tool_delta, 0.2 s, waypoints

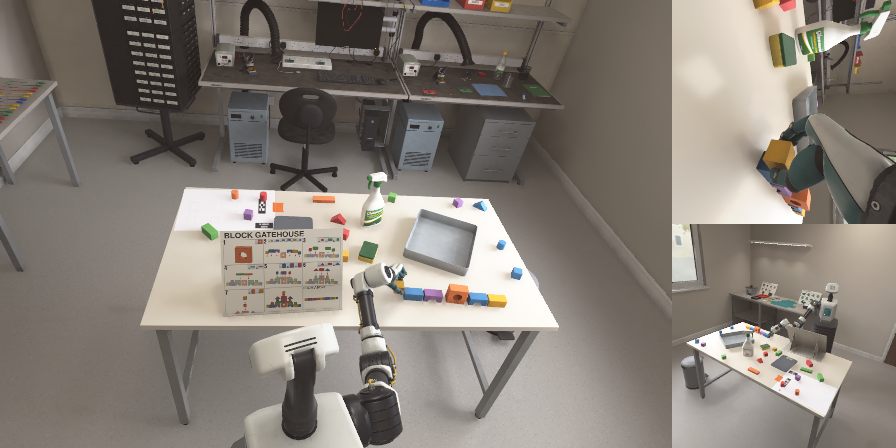R 360 1204 1120, 64 77 -1, 2 0 100, 31, tips 15 23 125, 24 69 125, 6 69 126, -10 43 56, -22 42 51. Base. Camera 1256, 6 63 77, 100 -10 0

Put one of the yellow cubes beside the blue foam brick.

R513500518500500500485t500512498i500496499m499493498r500500499l500500500 B500500500
